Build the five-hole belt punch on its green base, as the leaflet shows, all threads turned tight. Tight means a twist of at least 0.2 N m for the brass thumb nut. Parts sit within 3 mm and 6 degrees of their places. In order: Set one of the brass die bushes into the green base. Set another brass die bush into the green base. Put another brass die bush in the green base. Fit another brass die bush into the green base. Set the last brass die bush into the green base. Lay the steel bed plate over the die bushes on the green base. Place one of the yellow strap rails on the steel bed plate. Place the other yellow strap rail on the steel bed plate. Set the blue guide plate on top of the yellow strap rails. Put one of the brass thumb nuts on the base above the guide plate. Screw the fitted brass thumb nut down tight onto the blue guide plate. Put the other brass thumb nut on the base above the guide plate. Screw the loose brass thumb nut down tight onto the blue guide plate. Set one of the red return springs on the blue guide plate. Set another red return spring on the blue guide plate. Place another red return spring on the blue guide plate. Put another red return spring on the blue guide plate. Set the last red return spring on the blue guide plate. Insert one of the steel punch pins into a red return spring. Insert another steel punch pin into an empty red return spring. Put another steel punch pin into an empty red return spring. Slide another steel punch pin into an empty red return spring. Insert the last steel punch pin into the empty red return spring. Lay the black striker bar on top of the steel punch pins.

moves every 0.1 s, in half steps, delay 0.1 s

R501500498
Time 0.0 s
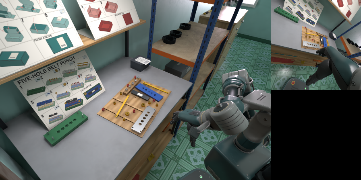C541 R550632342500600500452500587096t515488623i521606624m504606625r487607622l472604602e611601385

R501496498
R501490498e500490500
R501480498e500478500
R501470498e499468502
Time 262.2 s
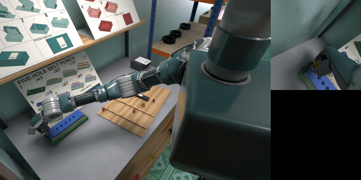C541 R395668361500600500404500528007t515531625i515563625m507543574r490540566l478539560e496611384

Rt500505500i501495500
Rt500505500i501495500
Rt500505500i500499500
Rt500505500
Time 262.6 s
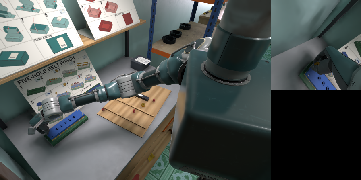C541 R395668361500600500404500528000t515537625i516559626m507543574r490540566l478539560e496611384

Rt499505500
Rt500506498i501492498m500500499
Rt501513495i502484495m500500497r500501498l501500497
Rt501513494i502484494r500500497
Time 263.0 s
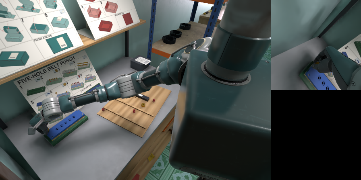C541 R395668361500600499404500528000t516542624i516556625m507543574r490540566l479539560e496611384

Rt501513494i503485494m500500497r500500497
Rt501516493i503483493m500500497r500500497l501500497
Rt502519491i504480491m500500497r500500497
Rt500512495i501487495m500500497r500500497l500500498
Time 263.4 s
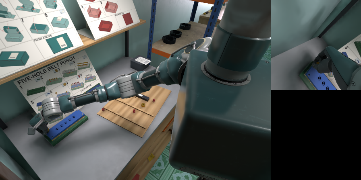C541 R395668360500600499404500528000t516544623i517553625m507543570r490540562l479539556e496611384

Rt501515494i503485494m500500497r500500497l500500498
Rt501518492i503482492m500500497l500500498
R501498498t502521490i504479489m500500497r500501498l500501498
Rt500514495i500486494m500500497r500501498l500501498
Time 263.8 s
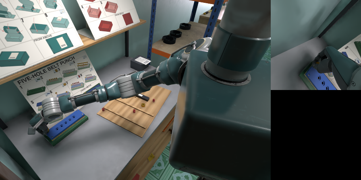C541 R395668361500600500404500528000t516544623i519553625m507544566r491540559l479539553e496611384

Rt500515494i500485493
Rt502518492i503482492m500501498r499501499l500501499
Rt502522490i504479490
Rt503525488i505476488m500501499r499502499
Rt503527486i505473485l500501500
Rt504528485i506472484
hold
